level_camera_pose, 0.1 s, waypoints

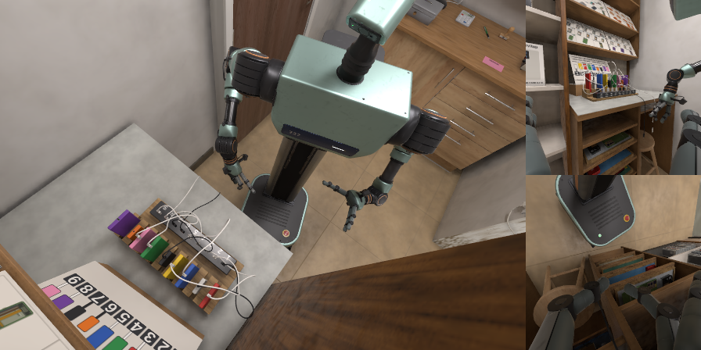R 9 1062 458, 22 94 -28, 66 -35 -67, 60, tips 0 -14 145, 12 104 128, -12 22 147. L 388 900 316, -94 -20 -28, -29 5 95, 126, tips 0 96 132, 12 -103 128, -12 -103 128. Base. Camera 1848, 11 90 43, 99 -12 0
R502766365522594472566465433060t500500500i500500500m500500500 L597725329406480472471505595126t500500500i500500500m500500500 B500500500

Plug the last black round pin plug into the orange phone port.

R500770365513594469576471442061t500499500
